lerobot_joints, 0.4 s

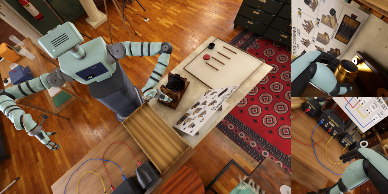R joints 43 104 -23 123 -111 68 -164, 460 -341 320, 0 0 -100, 98 17 0, 81, tips 13 -10 103, 18 89 104, 3 90 105. L joints 56 81 -73 123 76 -117 134, 407 415 105, -25 35 -90, -78 -62 -2, 37, tips 13 -14 105, 20 -64 105, 6 -64 104. Torso joints 215. Base. Camera 788 295 1037, -45 -3 -89, 34 92 -20
{"right_j1.pos": 42.9, "right_j2.pos": 104.4, "right_j3.pos": -23.5, "right_j4.pos": 122.9, "right_j5.pos": -111.2, "right_j6.pos": 67.6, "right_j7.pos": -164.2, "right_grip.pos": 100, "right_thumb_x.pos": 12.6, "right_thumb_y.pos": -10.4, "right_thumb_z.pos": 103.3, "right_index_x.pos": 17.8, "right_index_y.pos": 89.0, "right_index_z.pos": 104.3, "right_middle_x.pos": 3.4, "right_middle_y.pos": 89.6, "right_middle_z.pos": 105.3, "left_j1.pos": 55.8, "left_j2.pos": 81.5, "left_j3.pos": -73.2, "left_j4.pos": 123.0, "left_j5.pos": 75.9, "left_j6.pos": -117.2, "left_j7.pos": 133.8, "left_grip.pos": 46, "left_thumb_x.pos": 13.2, "left_thumb_y.pos": -14.1, "left_thumb_z.pos": 104.5, "left_index_x.pos": 20.2, "left_index_y.pos": -63.9, "left_index_z.pos": 105.1, "left_middle_x.pos": 5.6, "left_middle_y.pos": -64.2, "left_middle_z.pos": 104.4, "t1.pos": 214.7, "forward.pos": 0.0, "left.pos": 0.0, "turn_left.pos": 0.0}

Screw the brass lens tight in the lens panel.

{"right_j1.pos": 42.9, "right_j2.pos": 104.3, "right_j3.pos": -23.5, "right_j4.pos": 122.8, "right_j5.pos": -111.2, "right_j6.pos": 67.7, "right_j7.pos": -164.3, "right_grip.pos": 100, "right_thumb_x.pos": 12.6, "right_thumb_y.pos": -10.3, "right_thumb_z.pos": 103.3, "right_index_x.pos": 17.8, "right_index_y.pos": 89.0, "right_index_z.pos": 104.3, "right_middle_x.pos": 3.4, "right_middle_y.pos": 89.6, "right_middle_z.pos": 105.3, "left_j1.pos": 59.6, "left_j2.pos": 80.8, "left_j3.pos": -68.1, "left_j4.pos": 102.3, "left_j5.pos": 105.4, "left_j6.pos": -105.3, "left_j7.pos": 96.0, "left_grip.pos": 29, "left_thumb_x.pos": 13.2, "left_thumb_y.pos": -23.9, "left_thumb_z.pos": 102.6, "left_index_x.pos": 19.3, "left_index_y.pos": -58.2, "left_index_z.pos": 104.4, "left_middle_x.pos": 4.8, "left_middle_y.pos": -59.4, "left_middle_z.pos": 104.1, "t1.pos": 214.6, "forward.pos": -0.1, "left.pos": 0.0, "turn_left.pos": 0.0}
